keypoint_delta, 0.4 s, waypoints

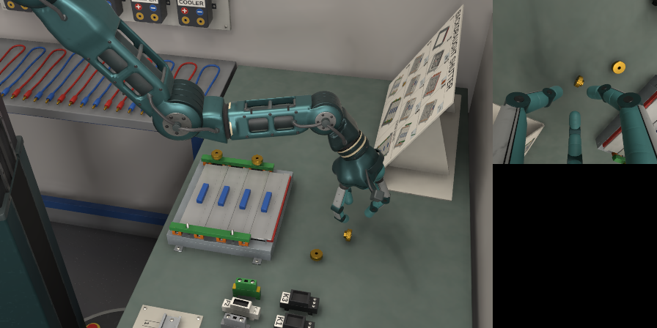R 184 935 925, 0 100 0, -96 0 27, 42, tips 0 -29 152, 25 15 152, -25 15 152. Base. Camera 1022, -2 66 75, 100 4 0

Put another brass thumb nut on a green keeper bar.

R501501499504500500495499502t500501499i500500500m500500500 B506500489
